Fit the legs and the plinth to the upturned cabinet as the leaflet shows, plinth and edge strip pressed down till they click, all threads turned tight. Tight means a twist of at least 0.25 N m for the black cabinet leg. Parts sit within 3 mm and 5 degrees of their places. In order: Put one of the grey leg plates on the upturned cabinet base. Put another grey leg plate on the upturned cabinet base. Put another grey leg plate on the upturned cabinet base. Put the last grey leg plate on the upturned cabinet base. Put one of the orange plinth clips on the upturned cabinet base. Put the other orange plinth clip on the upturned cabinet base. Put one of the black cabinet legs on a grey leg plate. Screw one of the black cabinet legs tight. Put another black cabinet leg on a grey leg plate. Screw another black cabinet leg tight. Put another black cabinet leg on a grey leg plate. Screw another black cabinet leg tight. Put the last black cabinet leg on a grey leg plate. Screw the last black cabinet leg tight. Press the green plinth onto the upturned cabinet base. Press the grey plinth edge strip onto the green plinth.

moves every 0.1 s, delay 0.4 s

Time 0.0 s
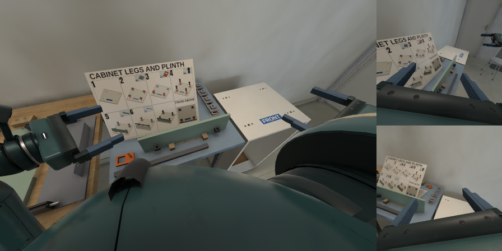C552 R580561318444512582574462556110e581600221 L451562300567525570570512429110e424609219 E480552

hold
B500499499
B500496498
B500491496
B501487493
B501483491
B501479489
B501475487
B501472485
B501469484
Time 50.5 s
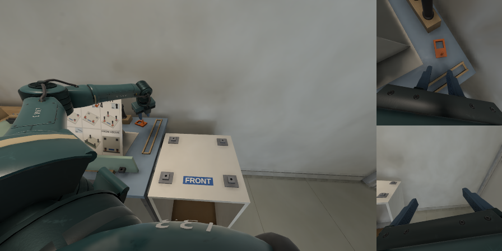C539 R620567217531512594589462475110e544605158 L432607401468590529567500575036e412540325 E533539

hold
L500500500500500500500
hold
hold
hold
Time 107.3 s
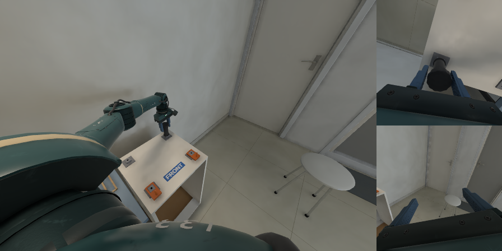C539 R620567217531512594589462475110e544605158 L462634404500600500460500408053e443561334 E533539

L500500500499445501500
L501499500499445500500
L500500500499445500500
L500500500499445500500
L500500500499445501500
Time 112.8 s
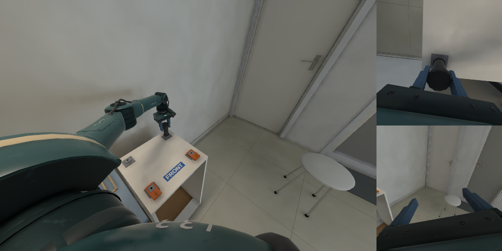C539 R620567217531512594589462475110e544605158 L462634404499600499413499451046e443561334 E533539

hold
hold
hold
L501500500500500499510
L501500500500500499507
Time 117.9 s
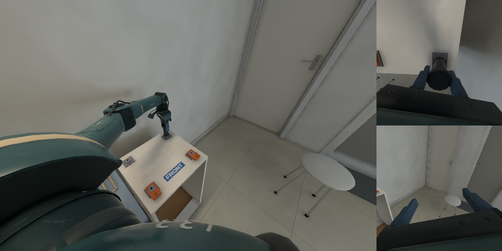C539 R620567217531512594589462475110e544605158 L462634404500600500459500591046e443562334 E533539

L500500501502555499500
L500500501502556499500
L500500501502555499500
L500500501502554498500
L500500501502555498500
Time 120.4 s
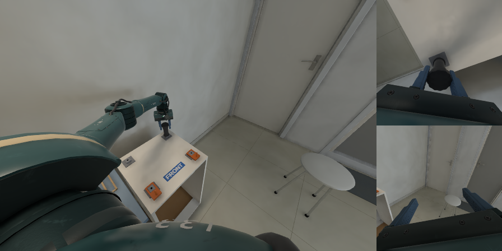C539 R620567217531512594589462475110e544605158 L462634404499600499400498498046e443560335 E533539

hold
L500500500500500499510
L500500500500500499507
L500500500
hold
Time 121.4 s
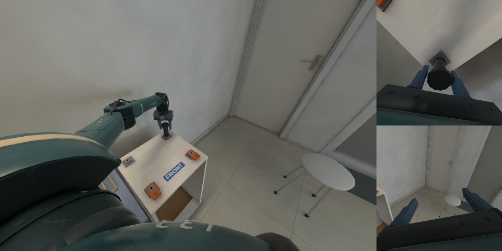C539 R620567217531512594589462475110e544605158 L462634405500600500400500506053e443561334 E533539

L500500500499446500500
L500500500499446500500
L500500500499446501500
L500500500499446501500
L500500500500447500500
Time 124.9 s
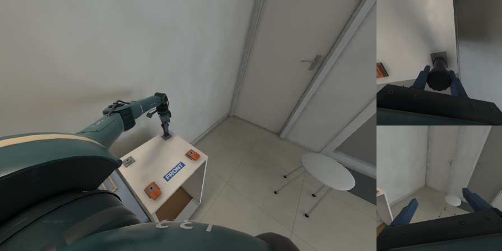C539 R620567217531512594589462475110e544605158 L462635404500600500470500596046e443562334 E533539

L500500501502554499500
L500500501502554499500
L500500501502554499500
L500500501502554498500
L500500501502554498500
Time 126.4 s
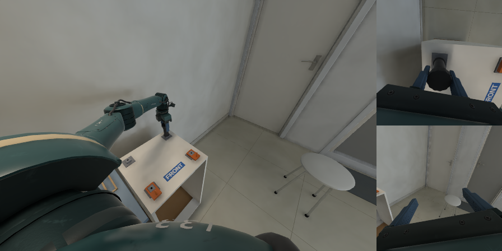C539 R620567217531512594589462475110e544605158 L462635405499600500545501411046e443561334 E533539

L501500500501554499500
L501500500501553499500
L501500500501554499500
L501500500501542499500
L501500500501521499500
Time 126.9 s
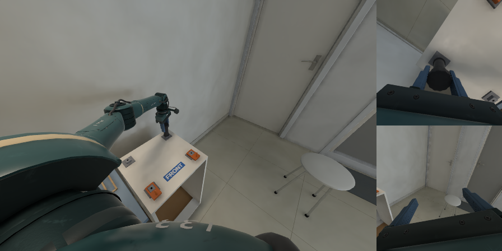C539 R620567217531512594589462475110e544605158 L462635404499600500449499414046e443561334 E533539

hold
hold
L500500500500502499517
hold
hold
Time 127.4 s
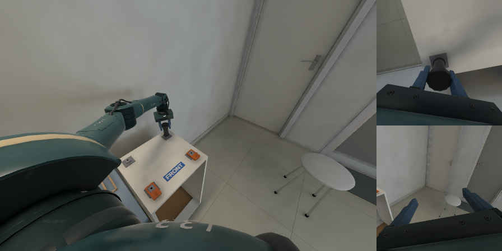C539 R620567217531512594589462475110e544605158 L462635404499600500407499463046e443561334 E533539

hold
hold
hold
L500489500
L500478500
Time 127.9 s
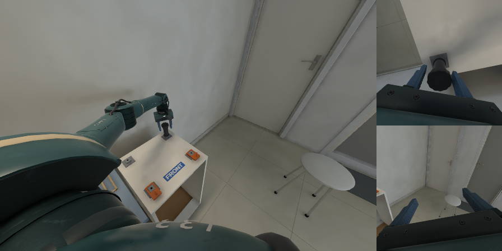C539 R620567217531512594589462475110e544605158 L462635404500600500406499465063e443561334 E533539

L500468501
L500465500
L500467500500501500500
L500474500
L500486500
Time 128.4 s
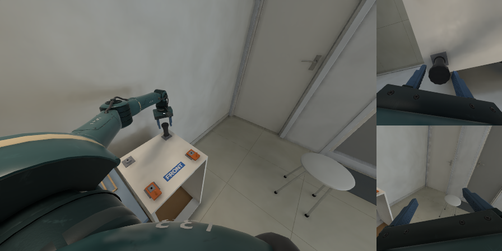C539 R620567217531512594589462475110e544605158 L462627404500600500406500465063e439557335 E533539

L500496500
L500500500
hold
B500500501
B497502511
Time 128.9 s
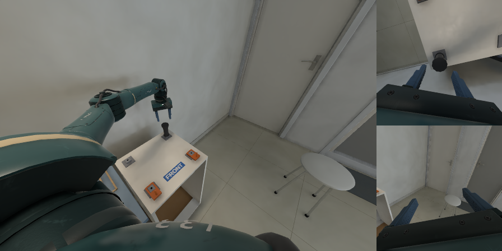C539 R620567217531512594589462475110e544605158 L462616404500600500406500466063e436552335 E533539

B491507528
B486511545
B484512551
B485511547
B489508534
B495503516
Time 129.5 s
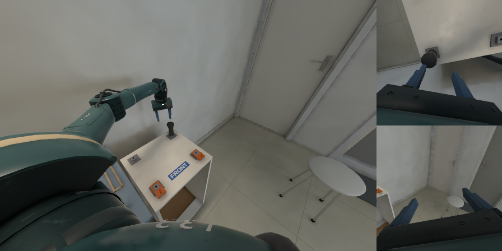C539 R620567217531512594589462475110e544605158 L462616404499600500406499465063e436552335 E533539

hold
hold
hold
hold
hold
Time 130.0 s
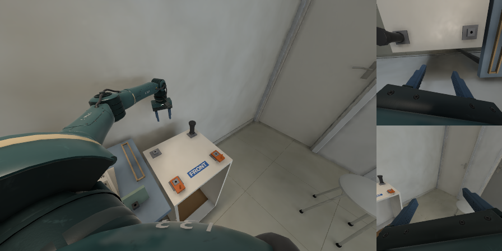C539 R620567217531512594589462475110e544605158 L462616404500600500406500466063e436552335 E533539

hold
L487499493500493500500
L473498485500485500500
L461497478500479500500
L456497474500476500500
L453496473499474500500
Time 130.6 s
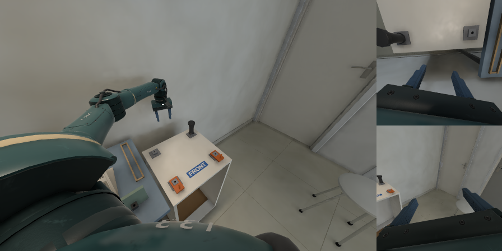C539 R620567217531512594589462475110e544605158 L462616404500600500407500465063e433552334 E533539

L451496472499473500500
L451497472499473500500
L452497472500473499500
L453496473500474499500
L452496473499474500500
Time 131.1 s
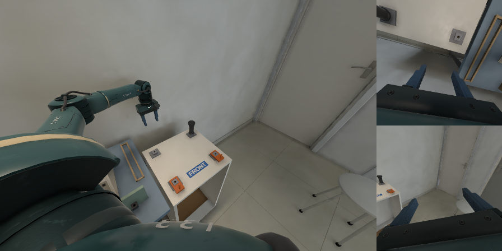C539 R620567217531512594589462475110e544605158 L440614391499600500430500429063e408548321 E533539

L452497472499474500500
L451497472499473500500
L451496472500473500500
L452496473500474500500e485484470
L453497473500474500500e488487472
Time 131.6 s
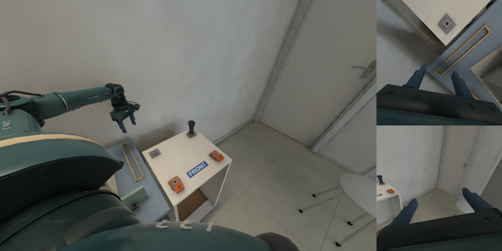C539 R620567217531512594589462475110e544605158 L414612375500600500473500404063e391540304 E533539

L452497472500474500500e490487474
L451497471499473500500e492488474
L451497472500473500500e493492478
L451497473500474500500
L452496472500474500500
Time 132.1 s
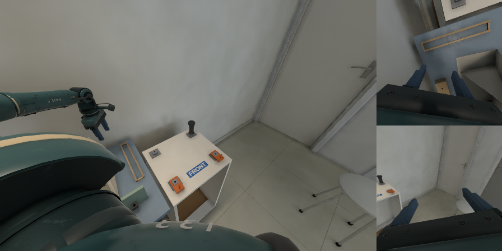C539 R620566217531512594589462475110e544605157 L388611360500600500523500403063e384530287 E533539

L452496472500474500500
L452497472500474500500
L454497473500475500500
L456497475500476500500
L465498480500481500500e498506496
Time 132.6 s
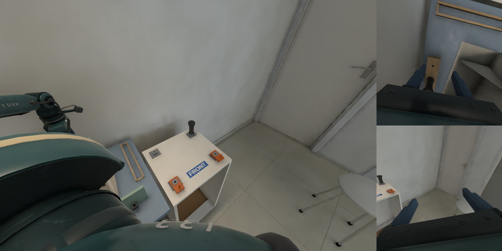C539 R620567217531512594589462475110e544605158 L362609344500600500567500426063e381526276 E533539

L476499486499487500500
L488499493499493501500
hold
L500500500
L500500500500500500500
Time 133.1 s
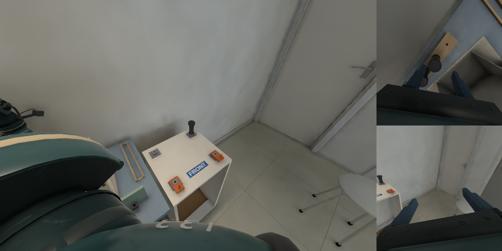C539 R620567217531512594589462475110e544605158 L340608331501600500592500460063e380528273 E533539

hold
L500500500
hold
hold
L500511501
L500523502
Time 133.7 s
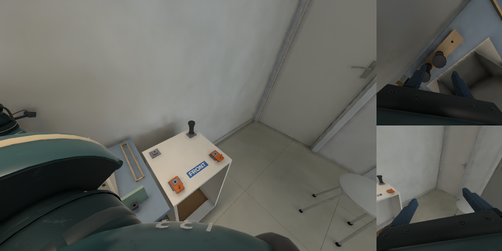C539 R620567217531512594589462475110e544605158 L338608330500600500593500464063e380528274 E533539

L500530503
L500531502
L500529501
L500525501
L500522501
L500517500
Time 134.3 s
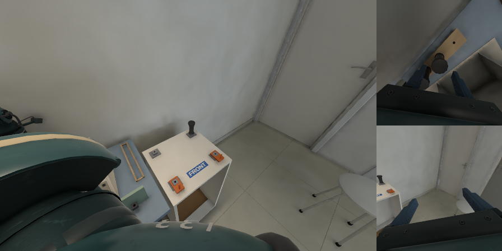C539 R620567217531512594589462475110e544605158 L338619331500600500593500464063e380533278 E533539

L499510500
hold
L500500500
hold
hold
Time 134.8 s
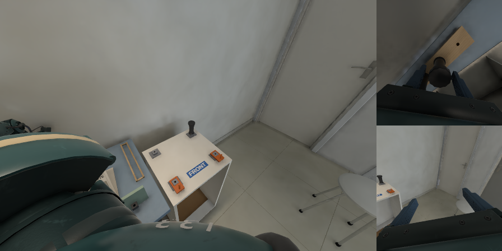C539 R620567217531512594589462475110e544605158 L338630331500600500593500464063e381538282 E533539

hold
L500500500500500500460
L500500500500500500460
L500500500500500500460
L500500500500500500460
L500500500500500500460
L500500500500500500490
L500500500500500500490
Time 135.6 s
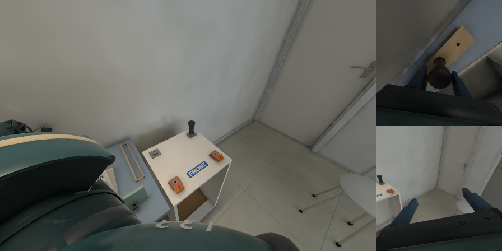C539 R620567217531512594589462475110e544605158 L338630331500600500593500464049e381538282 E533539

L500500500500500500490
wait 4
L500486500
L502473500
L512467503500501500500e498481481
L524468507
L536471511500502500500
L546476514500502499500
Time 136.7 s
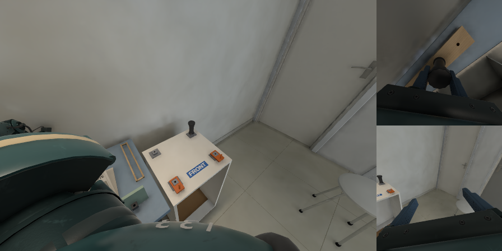C539 R620567217531512594589462475110e544605158 L338626331500600500593500464046e381535280 E533539

L550481515500502499500
L552483515
L553486515500502499500e502492500
L554489514e501497504
L554491514499502499500e502498508
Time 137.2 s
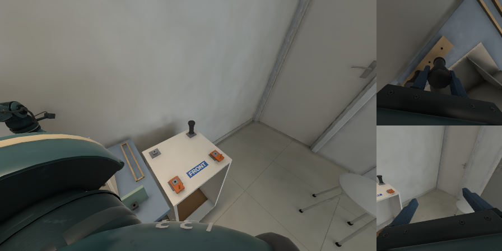C539 R620566217531512594589462475110e544605158 L355610336500600500592500461046e381523273 E533539

L554492513e502500510
L555493512500502500500
L555495512500502500500
L555497511500502499500
L555498511500502499500
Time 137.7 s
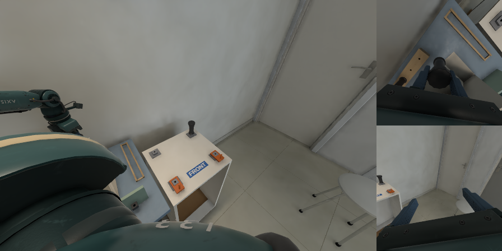C539 R620567217531512594589462475110e544605158 L384604344500600500591500458046e382521276 E533539

L555498510499502499500
L556500510499502500500
L556502509500502500500
L556503508500502499500
L556503507500502499500
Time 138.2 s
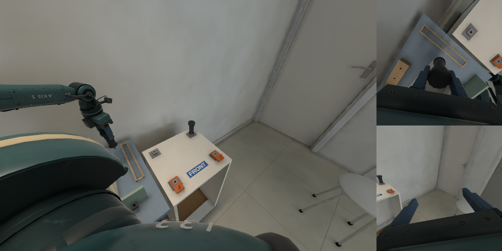C539 R620567217531512594589462475110e544605158 L413601351500600500589500455046e384525287 E533539

L555504507500502500500
L556505506500502500500
L556507505
L555508505500502500500e535528533
L555508505
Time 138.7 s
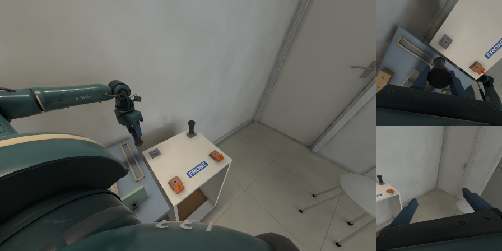C539 R620567217531512594589462475110e544605158 L443603356500600500587500451046e392539305 E533539

L555509503500502500500
L554511502500502500500
L554511502500502499500
L555512501500502499500
L554513501500502500500
